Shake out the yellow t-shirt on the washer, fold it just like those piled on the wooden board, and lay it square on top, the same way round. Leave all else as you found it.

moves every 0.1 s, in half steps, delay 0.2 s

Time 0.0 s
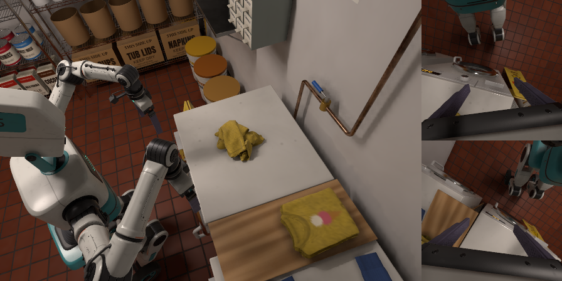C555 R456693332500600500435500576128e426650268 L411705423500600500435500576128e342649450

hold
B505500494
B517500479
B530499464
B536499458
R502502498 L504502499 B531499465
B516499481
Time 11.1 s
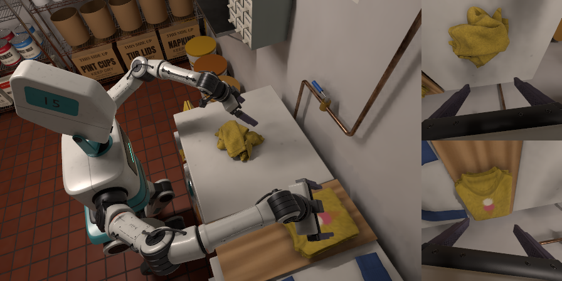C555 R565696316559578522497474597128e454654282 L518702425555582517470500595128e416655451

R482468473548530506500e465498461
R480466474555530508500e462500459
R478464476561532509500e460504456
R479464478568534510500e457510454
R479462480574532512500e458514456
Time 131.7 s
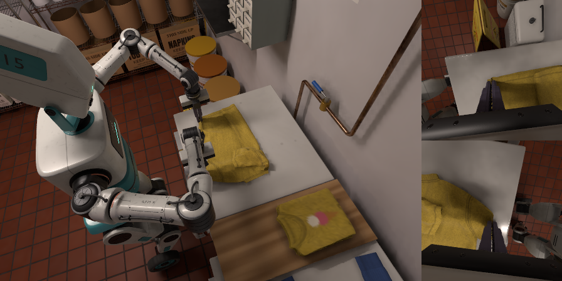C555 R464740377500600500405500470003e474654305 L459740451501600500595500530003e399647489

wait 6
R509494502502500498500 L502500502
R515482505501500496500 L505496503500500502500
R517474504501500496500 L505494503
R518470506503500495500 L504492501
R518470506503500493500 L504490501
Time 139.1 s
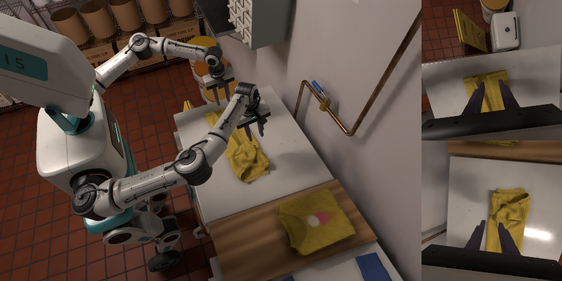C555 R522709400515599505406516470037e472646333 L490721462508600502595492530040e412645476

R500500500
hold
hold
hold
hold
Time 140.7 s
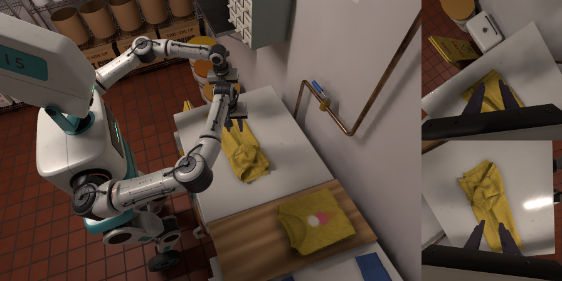C555 R501710410511598518402508517040e472643326 L497721464511599503598490480040e415648472

R455510526511530506500 L513506505504534499500
R463516539511530502500 L509508502504532499500
R471522554507530496500 L502512500504532499500
R474528561507528494500 L500514500504532501500e498500500
R476528560507528494500 L500514502504530501500
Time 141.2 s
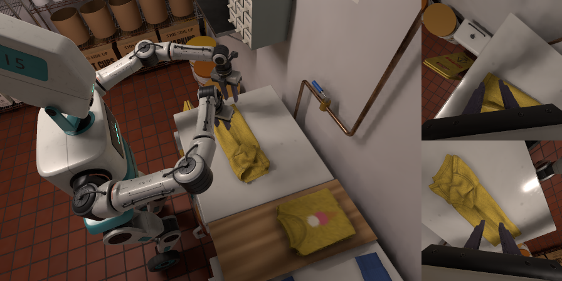C555 R489713418513596526410501545040e472643327 L500722465512599504586492450040e418650470

R476528559507530494500 L502512498504530499500
R476526559507530494500e480500566 L500514498504532499500
R474526559507528494500 L500512500504532501500
R476526559507528494500 L502512500504532501500
R476528557507528494500 L502514498504532501500
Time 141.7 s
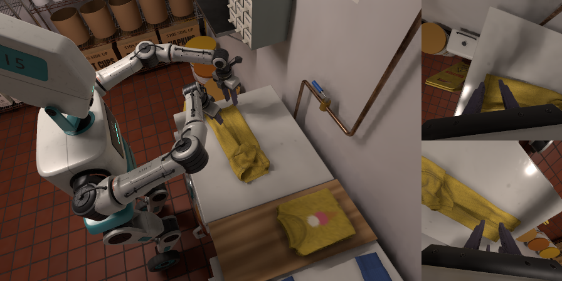C555 R482721435525593526426501568040e468644344 L500726465513599504567494426040e417652471

R476528557507528494500 L500514500504530499500
R474526559507528492500 L500514500504530499500
R477524554507526492500e452518572 L500512500504530501500
R485516532505516497500 L500508500502518502500
R496504511 L500502500502506500500
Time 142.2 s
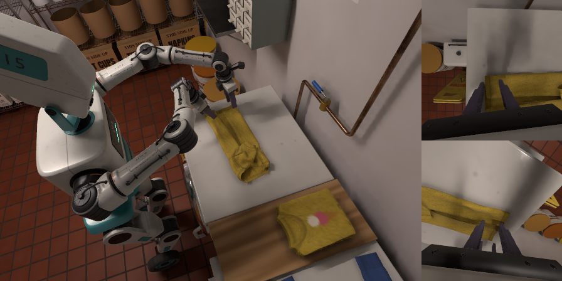C555 R475728451537590522447501585040e459649363 L500730465513599504543498410040e417654471

hold
R500500500500500500500
L500500500
hold
hold
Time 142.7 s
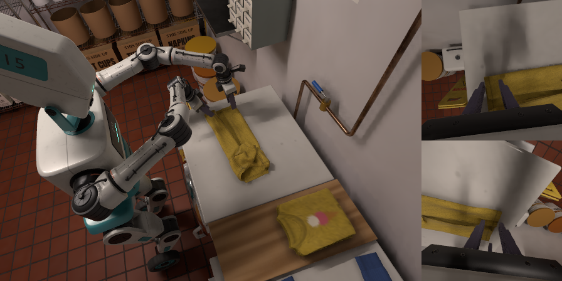C555 R473730455540589522454499589040e455651368 L500731465514599505535500406040e417655471

hold
R500512500 L500512500498500500500
R500524500 L500524498
R500530502 L502530498
R500526502498500498500 L502528498
R500520500 L502522500e503506495
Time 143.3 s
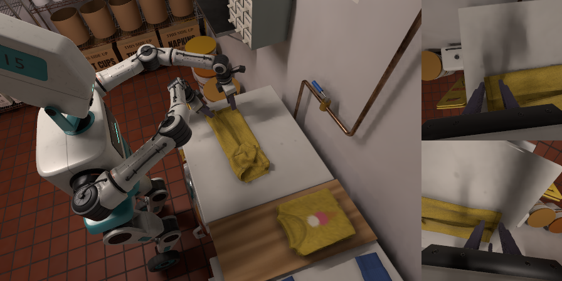C555 R473733455540589521454499589040e455652369 L500733465513599504535499406040e417656471

R500514500 L500516500
R500512500 L500510500
R500510500 L498510500
R500508500 L500508500
R500508500500500502495 L500506500498500500495
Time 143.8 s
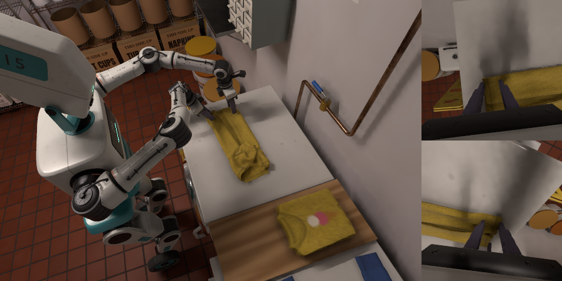C555 R473738455541589520454501589040e454656370 L501739464513599504535499406040e418658470

R500506498
R501506496500500500490 L500506498500500502490
L501506496
R503506495498500500490 L501506496500500500495
R503506495498500502495 L501506496
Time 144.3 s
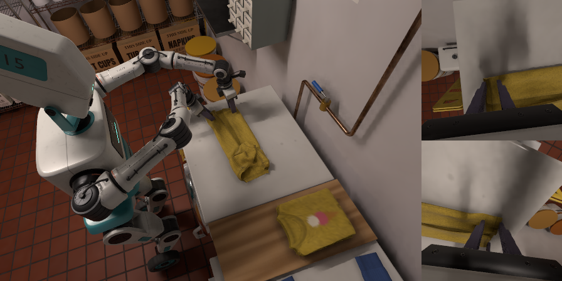C555 R473738455541589521454500589039e454656369 L501739464513599504535499406030e418659470

R503506495500500502490 L501506496498500500494
R503506495 L503506493
R503506495498500500496 L503506493500500500495
R503506495
R501506496500500500494 L501506496498500500495
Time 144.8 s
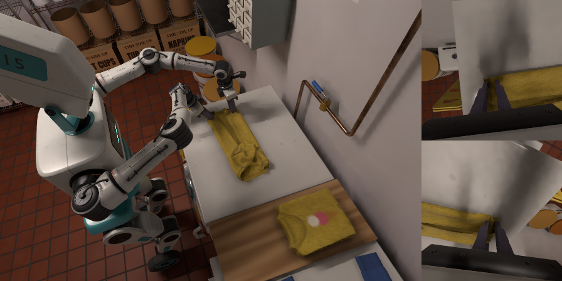C555 R473738454540589522453500588019e455655368 L501739463513599504535499406020e419659469

R503506493 L501506494
R503506493498500500497 L503506493500500500497
R503506495 L503506493
R503506495 L503506493500502500495
R503506495500502502500
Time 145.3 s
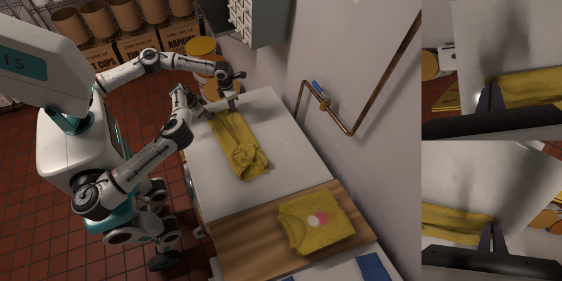C555 R474738453541589521453500588006e456655368 L501739462513599504535499406006e419659469

R505506495 L501506494
hold
R501506496498500500500
hold
R502506498
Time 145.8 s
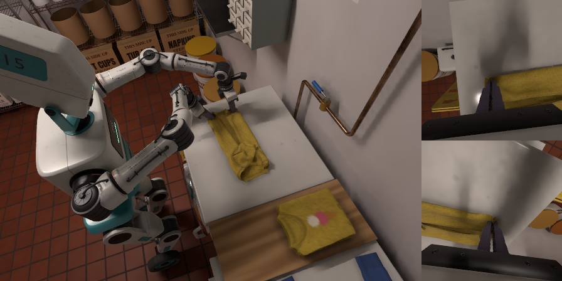C555 R474738452541589521454500589006e456655367 L502739462514599504535499406003e419659469

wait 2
R504492491498502500500 L503490493498500500500
R507476484496502499500e501476496 L505474487
R506466482493502497500 L507464484498500498500
R504462481493504497500 L505462485
R504464483496504499500 L503462487498500498500
R506462480496502499500 L507460484
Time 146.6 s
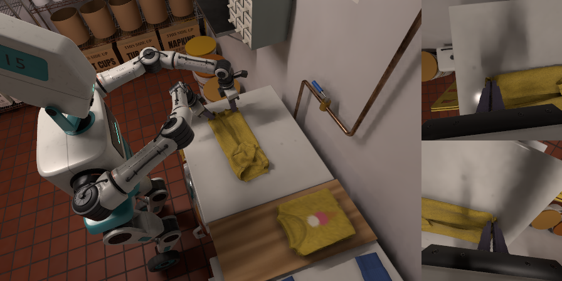C555 R475734450542589518455503589006e456651366 L503734459514599503535498406003e419657468

R510452471498502498500 L509452476495498497500e502472491
R514440462502504500500 L515440464495498495500
R515436458504504501500e519452449 L517434457494500493500
R517438455504504501500 L516436453492500493500
R518446451506504499500 L518446451492500493500
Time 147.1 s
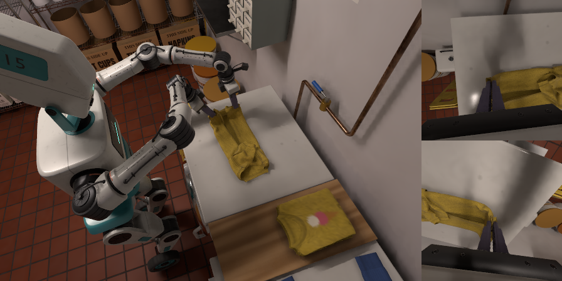C555 R477721443543589516457505590006e459643360 L505722453517599500536494407003e420650466

R521456444506504499500 L521456446492500492500
R522460440506504501500 L524460440490500492500
R522460440506504501500 L524460440490500490500
R523472438506506501500e512480426 L523472438490498490500e508488480
R524484433506506501500e512486424 L524484433490498490500e507492478
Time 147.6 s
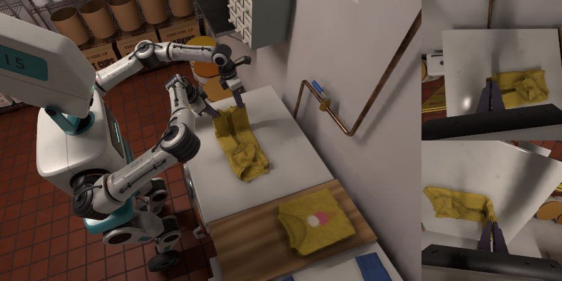C555 R483707429544587520460500592006e465633343 L510707439524597492535484408003e421645461

R525490429506506501500e511494418 L528488430487498488500e510500479
R527492428508506500500e508500416 L528492430487498488500e509504477
R526504431508506500500e506508417 L526504431490498490500
R524516431507506503500e505516419 L525516429490498490500
R526524431507506503500e501520420 L526522431487498488500
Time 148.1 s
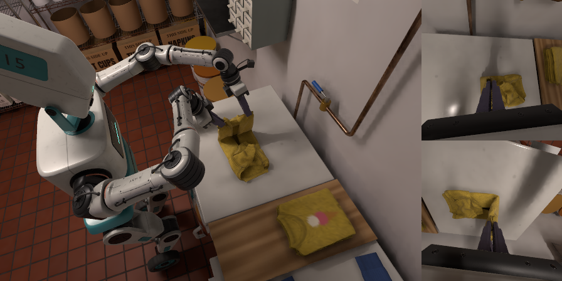C555 R490701410545586524465492593006e468631321 L517702421533593483534472410003e424644455

R525524435506504501500 L525522435487498488500
R514514460 L516512460
R503504485500502500500 L505504487
hold
hold
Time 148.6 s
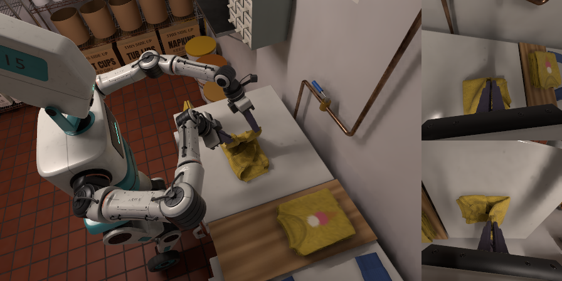C555 R496706394545585528468486594006e469635301 L524707404541588476533461414003e426649449

hold
hold
L500500500
hold
hold
R508516480504500499500 L507516478497500497500
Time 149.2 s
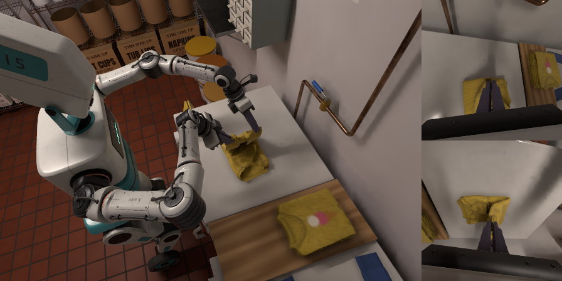C555 R496706394546585527469487594006e469635302 L524707404541588476533461414003e426649449

R516532462506502499500 L513532458492500493500
R518538451506502501500 L515540448492498492500
R516538453504502501500 L516538453492498492500
R514538462504502501500e491522459 L512538461492498493500
R510540469504502501500 L512540469492498493500
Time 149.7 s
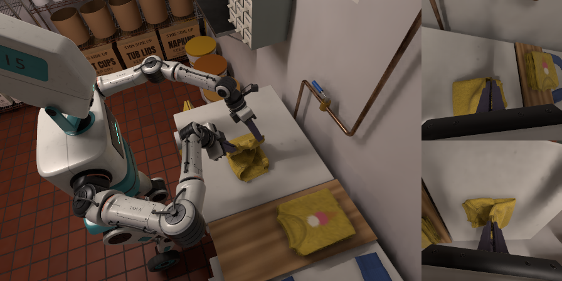C555 R499712386546584530470483594006e468640293 L526713396545585473532456416003e428653447

R510540471507502503500 L510542473493500495500
R509540474505502503500 L510542473495500495500
R506536480502502502500 L508536480497498495500
R502532489502502500500 L504532489497498497500
R500530492502502500500 L503530493e500514492
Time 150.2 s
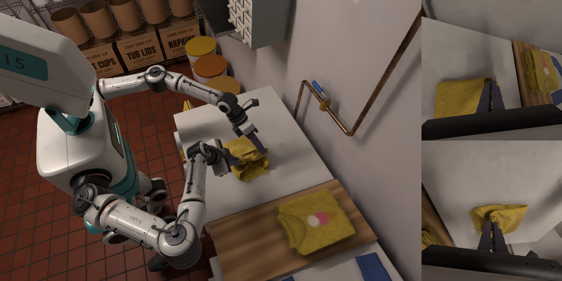C555 R502723378545583533472478594006e466647284 L530724388549581468530450419003e429661442

R502530491 L503528493498500498500e502508491
R503526495500502502500 L503524495e499512496
R500522500 L502520500
R498520500 L500518500
R500518500 L500516498
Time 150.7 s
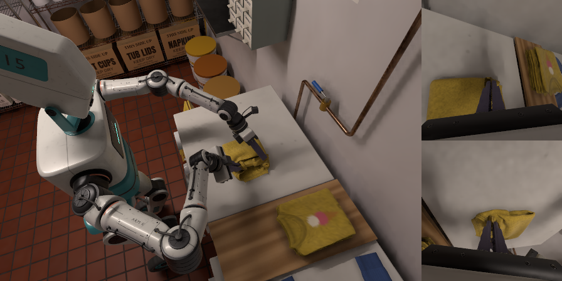C555 R502731376545583533473477594006e466652282 L530732386551580467530448420003e429665440

R500512500e503502503 L500510500
Re501494504 L500504500
hold
L500502500
hold
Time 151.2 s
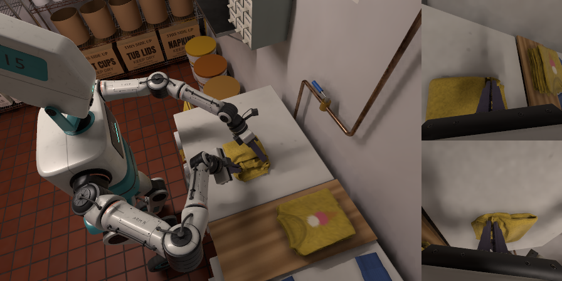C555 R502734376545583533474477594006e467653283 L530734386551580467530448420003e429667440

R500500500500500500516 L500500500500498500516
hold
R502498498 L500498500
R501496496 L502496500
R500494498 L502498500
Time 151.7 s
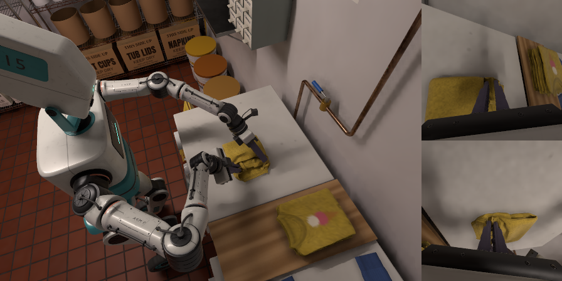C555 R502734376545583533473477594006e467652283 L530734386551580468530448420019e429667440

R500494498 L500498498
R500494498500500498506 L500494498500500500506
R500488498498500498500 L500488500
R498484498496500499506 L498484500500500500505
R496482499494500499500 L498480500
